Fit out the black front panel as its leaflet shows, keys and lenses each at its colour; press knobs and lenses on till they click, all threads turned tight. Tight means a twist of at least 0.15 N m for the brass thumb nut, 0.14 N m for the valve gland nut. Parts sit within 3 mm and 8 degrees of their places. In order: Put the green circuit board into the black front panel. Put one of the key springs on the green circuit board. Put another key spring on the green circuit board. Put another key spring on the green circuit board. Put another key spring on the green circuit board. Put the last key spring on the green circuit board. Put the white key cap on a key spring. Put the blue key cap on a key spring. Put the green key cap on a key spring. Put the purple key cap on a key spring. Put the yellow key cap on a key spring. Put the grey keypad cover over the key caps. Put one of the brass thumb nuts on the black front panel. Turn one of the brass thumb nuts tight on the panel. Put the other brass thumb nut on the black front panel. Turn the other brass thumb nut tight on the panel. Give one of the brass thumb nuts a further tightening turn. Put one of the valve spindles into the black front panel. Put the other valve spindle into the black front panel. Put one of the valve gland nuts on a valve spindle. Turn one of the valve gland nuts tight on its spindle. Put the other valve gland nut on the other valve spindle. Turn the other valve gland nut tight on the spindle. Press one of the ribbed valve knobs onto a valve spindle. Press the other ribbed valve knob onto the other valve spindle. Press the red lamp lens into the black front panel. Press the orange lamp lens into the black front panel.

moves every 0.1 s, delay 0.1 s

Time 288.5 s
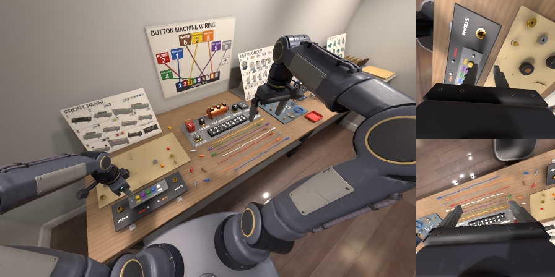C549 R555591356500600500405500470110e568537279 L406653307501600500421500561036e407541249

L450500498500479500500
L450501498500480500500
L452504498500480501500
L460515499500483501500
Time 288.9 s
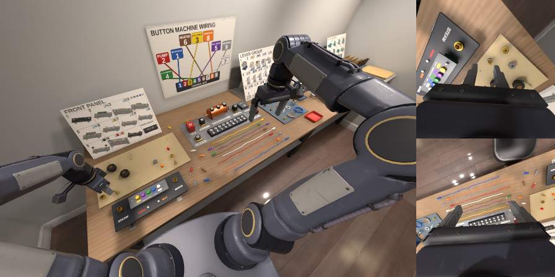C549 R555591356500600500405500470110e568537278 L384653306501600500406501534036e403544251

L471525499500488501500
L483527499500493500500
L494522499
L499512499
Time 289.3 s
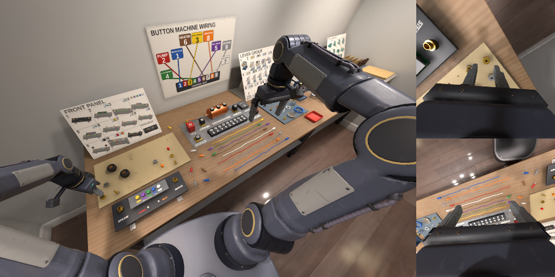C549 R555591356500600500405500470110e568537278 L373663306501600500402501518036e397549257

L501503499500500501500
hold
hold
L500508499
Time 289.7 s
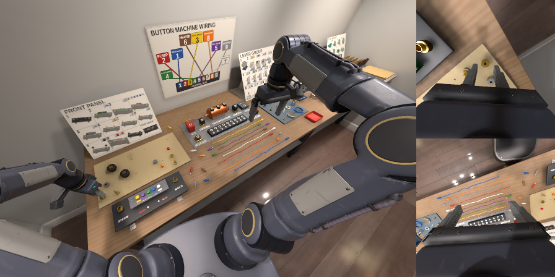C549 R555591356500600500405500470110e568537278 L373665306500600500402500518036e397550258

L501516499
L501517499
L501514499
L501508499
